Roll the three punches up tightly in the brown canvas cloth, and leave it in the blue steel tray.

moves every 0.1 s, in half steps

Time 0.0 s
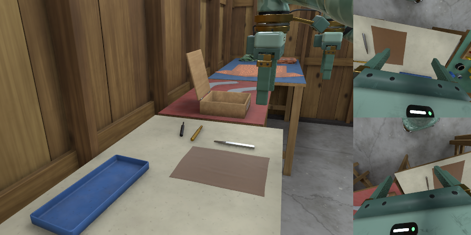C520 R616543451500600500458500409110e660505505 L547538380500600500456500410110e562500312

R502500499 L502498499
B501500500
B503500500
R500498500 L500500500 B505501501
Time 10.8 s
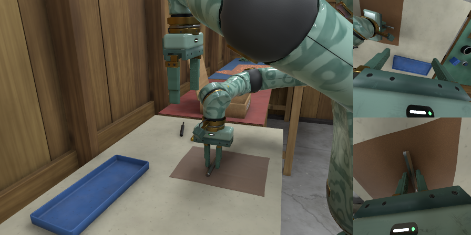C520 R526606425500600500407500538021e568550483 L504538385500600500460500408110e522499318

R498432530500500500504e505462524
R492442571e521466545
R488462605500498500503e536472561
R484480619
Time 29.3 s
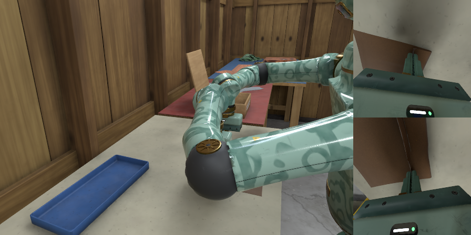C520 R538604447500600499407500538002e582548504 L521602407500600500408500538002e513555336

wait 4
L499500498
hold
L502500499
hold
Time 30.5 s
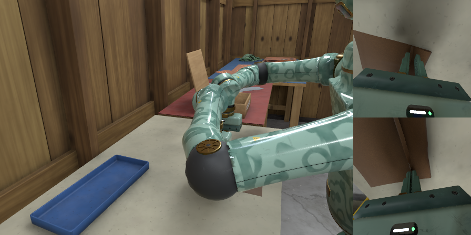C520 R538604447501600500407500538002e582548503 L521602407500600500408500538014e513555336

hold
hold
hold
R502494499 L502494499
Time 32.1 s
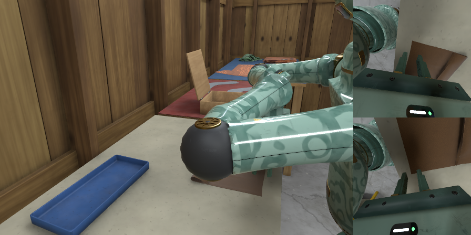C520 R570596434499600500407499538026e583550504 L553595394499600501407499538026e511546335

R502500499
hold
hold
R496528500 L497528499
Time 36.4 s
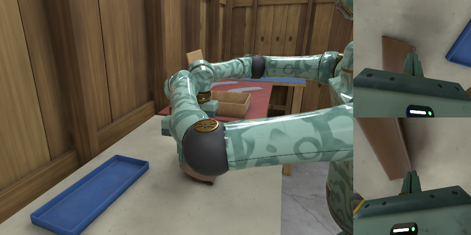C520 R517597455501600499408501538002e575541497 L501596415501600500408501538002e513550345

R448548521 L450550521
R466538513 L469538514
R485522506 L485522506
hold
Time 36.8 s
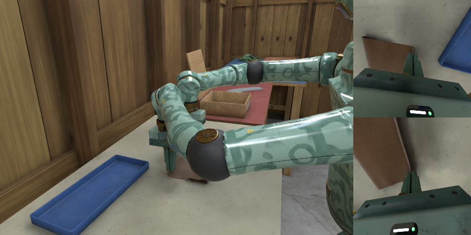C520 R509604458500600500408501538002e572545492 L493604418501600500408501538002e515556350

hold
hold
hold
hold
R502498499500500500514 L502498499500500500514
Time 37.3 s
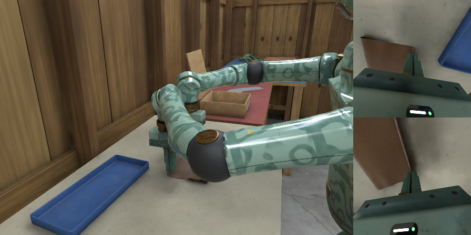C520 R509605458500600500408500538002e572545492 L493604418500600500408500538002e515556350

R502498499500500500512 L500498500500500500512
L500498500
hold
R500496500 L502496499
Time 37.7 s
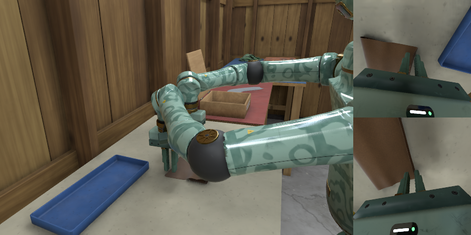C520 R509605458500600500408500538014e572545492 L493604418500600500408500538014e515556350

R502492499 L502492499
R504476500 L503478501
R509448507 L507456502
R529432528 L529448509500500500517
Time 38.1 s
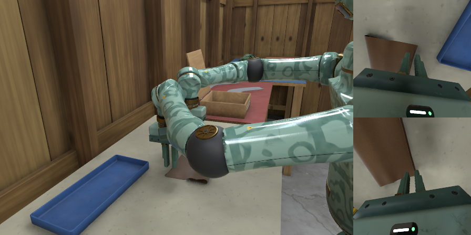C520 R509599459500600500408500538014e573541494 L493599418500600500408500538014e514553350

R559436555 L562456518
R580450579 L589472527500500500533
R590460588e587484581 L600486529
R596466586 L597494526501500497517
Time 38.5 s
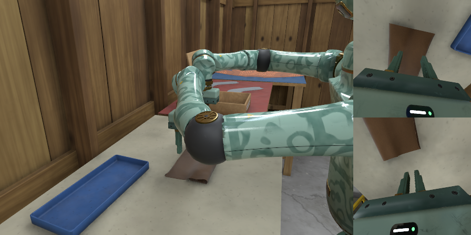C520 R524588474499600500408499538014e587535509 L509593423499600500408499538048e513548352

R602470580 L586496524
R609468564 L562496518
R618468548 L531498508
R624468531 L509498501
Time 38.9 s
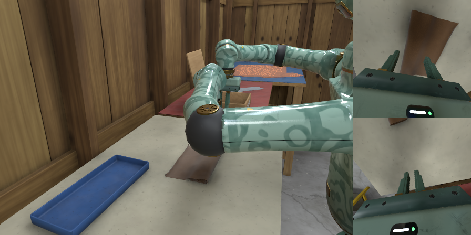C520 R547581487499600500408499538014e610532522 L522592427500600500408500538065e514547355

R627468521
R625470515
R616472513
R586480509
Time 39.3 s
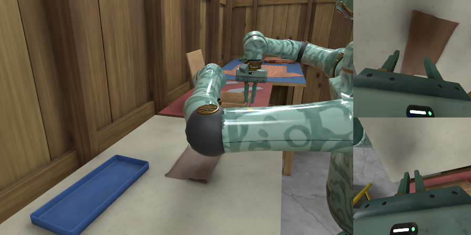C520 R573574491499600500408499538014e635531526 L522592426500600500407500538065e514547355

R542490504
L500500500
hold
hold
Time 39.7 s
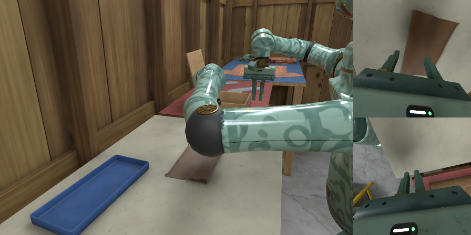C520 R578573492500600500408500538014e640531526 L522593427500600500407500538065e514547355

L502522499
L502546499
L502558499
L502554499e510546498
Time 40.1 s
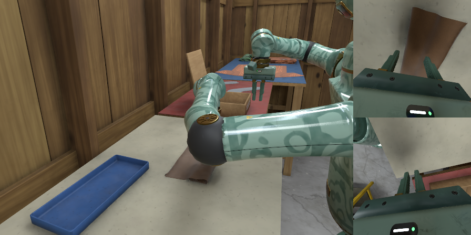C520 R578573492500600500408500538014e640531526 L522600427501600500407501538065e515552355

L501542497
L501528497
hold
L502506499
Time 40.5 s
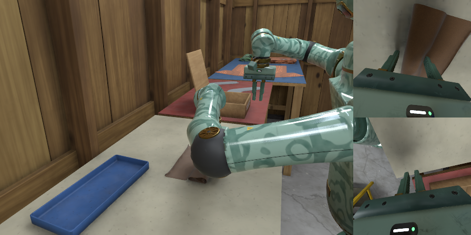C520 R578573492500600500408500538014e640531526 L522606426500600500408500538065e516557355

L502506499498500501460
L502506499497500499460
L502506499499500498460
L503506497499500498490
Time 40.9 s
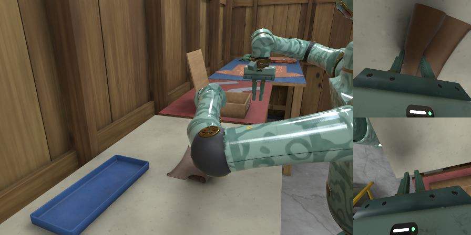C520 R578573492500600500408500538014e640531526 L522606427499600500408499538041e516557355

L503506497499500498490
L504506499499500498490
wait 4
L504504499
L502502499
L502498499
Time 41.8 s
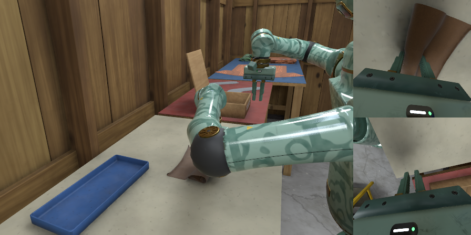C520 R578573492500600500408500538014e640531526 L522606427499600500407499538041e516557355

L504496499
L502490499
L502486499
L500480500
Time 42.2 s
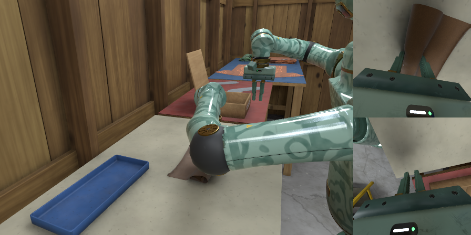C520 R578573492500600500408500538014e640531526 L523605427500600500407500538040e516556355

L499480498
L501482497
L502490499
hold
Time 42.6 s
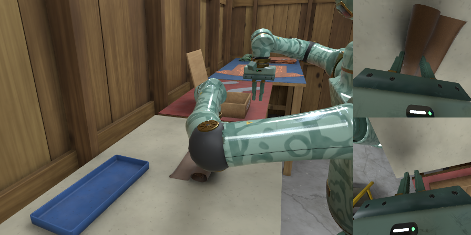C520 R578573492500600500408500538014e640531526 L522603426500600500407500538040e515554355

hold
hold
hold
L502478499
L499458496
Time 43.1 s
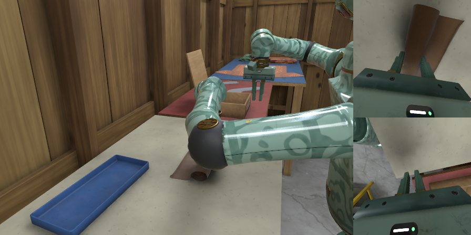C520 R578573492500600500408500538014e640531526 L522600426499600500408500538040e515553355

L482442485
L463438469501502502500
L444458452502502506500
L431484440503500508500e491506435
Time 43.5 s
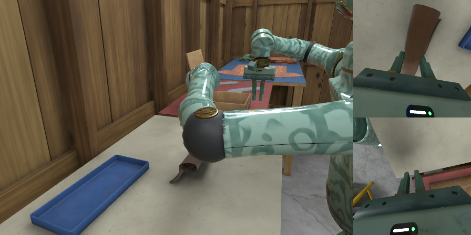C520 R578573492500600500408500538014e640531526 L513591419497600501408497539040e512546349

L424500434503500509500
L422502433503502509500
L424502434504502511500
L424502434504502511500
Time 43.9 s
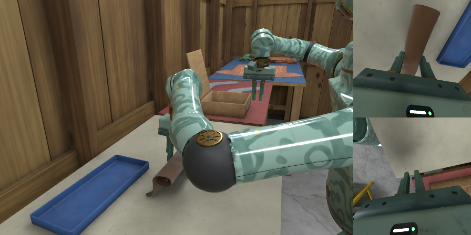C520 R578573492500600500408500538014e640531526 L497592405490599505409489540040e512550334

L424504434504502511500
L423502435504502511500
L424502434504502511500
L424502434504500511500
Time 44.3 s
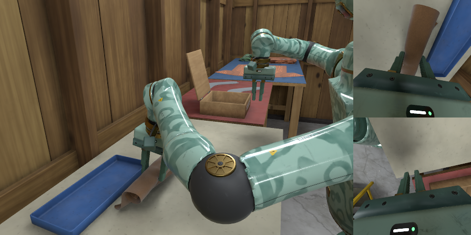C520 R578573492500600500408500538014e640531526 L480593391483598508411481541040e514553322

L428502437504500511500
L437502445503500509500
L464500466
L489496487
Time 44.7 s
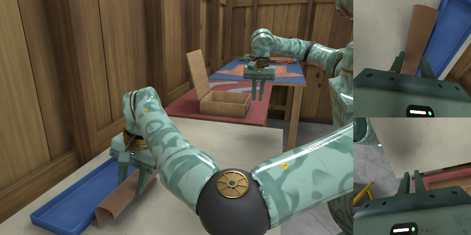C520 R578573492500600500408500538014e640531526 L469594382478597510412476540040e516555315

hold
L503496501
hold
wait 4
L503494501
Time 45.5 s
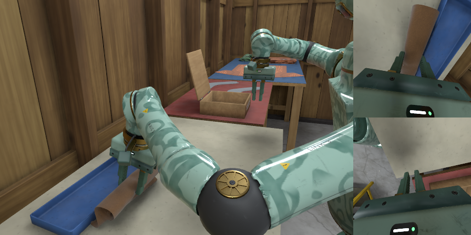C520 R578573492500600500408500538014e640531526 L469594382478597510412476540040e516555315

hold
hold
hold
L476500511
L451506523
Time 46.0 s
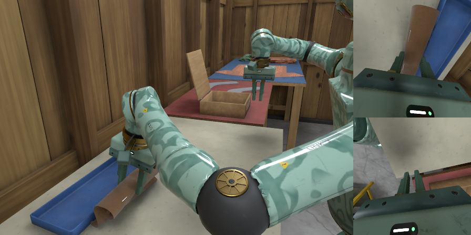C520 R578573492500600500408500538014e640531526 L468594383478597510412476540040e516555317

L436508530
L432508534
L430510535
L433516533
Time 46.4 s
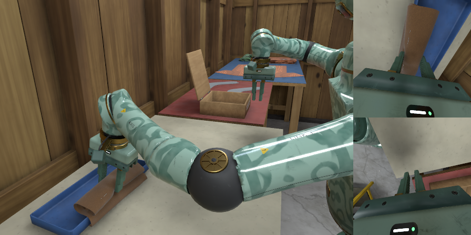C520 R578573492500600500408500538014e640531526 L453597390479597510412477540040e513555332

L444524527
L458532520499502503500
L474526512
L486514507
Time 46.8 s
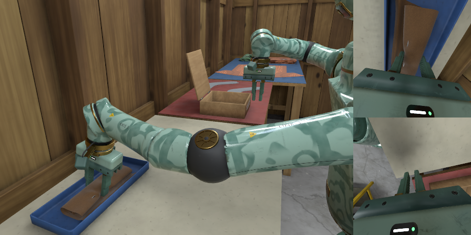C520 R578573492500600500408500538014e640531526 L443603394479597510412477541040e513553346

L494510502
hold
hold
hold
L498508501
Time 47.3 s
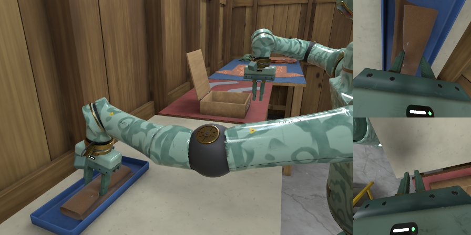C520 R578573492500600500408500538014e640531526 L443603395479597510412477541040e514553348

L498508501501500502514
hold
L499508498
L499508498
L499504498
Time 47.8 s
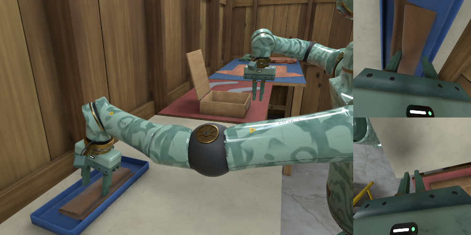C520 R578573492500600500408500538014e640531526 L442602395478597510412476541054e513552348

L503490497
L507472495
L511456494
L511452494
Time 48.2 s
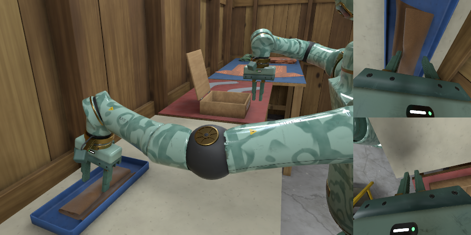C520 R578573492500600500408500538014e640531526 L443597394478597510412476541054e513552345

L508470497
R502500499 L504490499
hold
hold
hold
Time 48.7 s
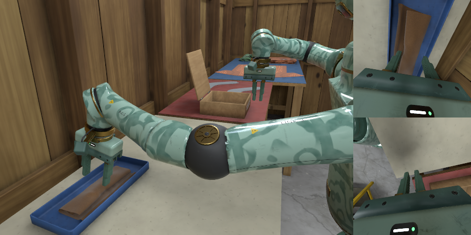C520 R578573492500600500408500538014e640531526 L444593394478597510412476541054e513551343

L488506507502500499460
L475516513500500500460
L481526511500500500460
L491530505500500500486
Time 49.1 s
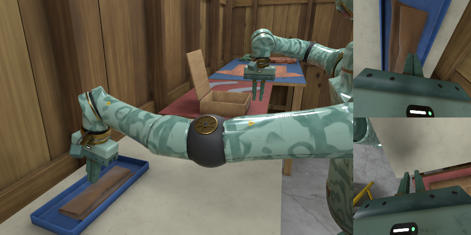C520 R578573492500600500408500538014e640531526 L441597396479597510412476541000e513549351

L496528500
L497518499
L500508500
hold
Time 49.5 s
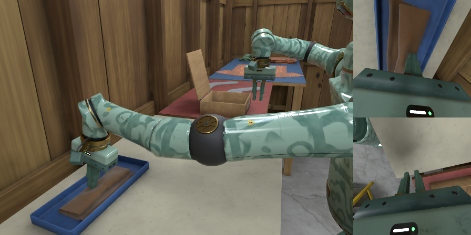C520 R578573492500600500408500538014e640531526 L440600396478597510412476541000e514550352

hold
L503508497
L516508492500498500500
L530508484
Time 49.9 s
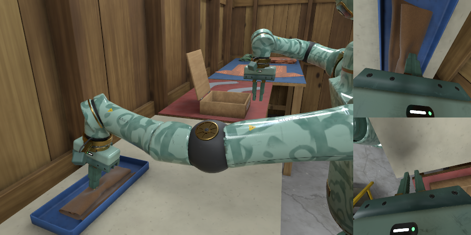C520 R578573492500600500408500538014e640531526 L442600395478597510412476541000e513551349

L539510479500500500500
L541512478
L541512478
L539514479
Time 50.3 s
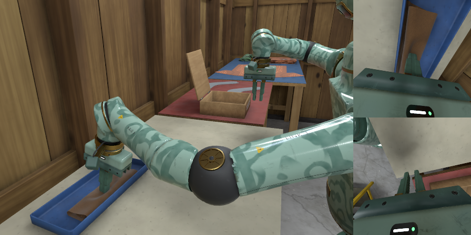C520 R578573492500600500408500538014e640531526 L450601391477597510412474541000e514557336

L527514486
hold
hold
hold
L503480497
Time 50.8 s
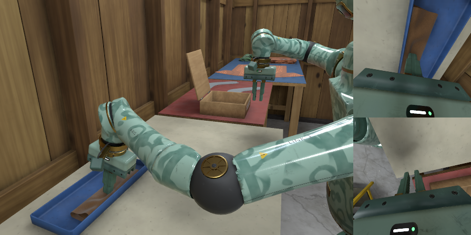C520 R578573492500600500408500538014e640531526 L452601390477597511412474541000e514559332

L509458495499500496517
L524428489
L542412482500500500522
L563412475
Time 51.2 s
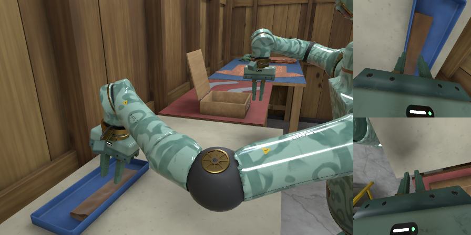C520 R578573492500600500408500538014e640531526 L457588388477597510412475541034e513553328

L576424468499500498517
L574440468
L563454475
L537474484
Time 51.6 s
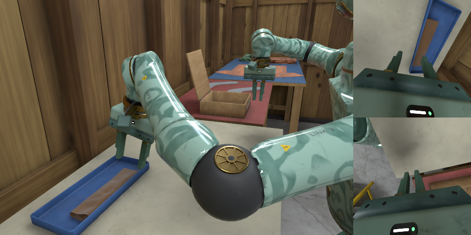C520 R578573492500600500408500538014e640531526 L472575382477597510412475541051e515547315

hold
L504500499
hold
L502498499
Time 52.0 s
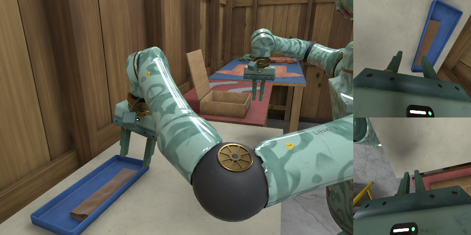C520 R578573492500600500408500538014e640531526 L474574381478597510412476541051e515546314

hold
hold
hold
hold
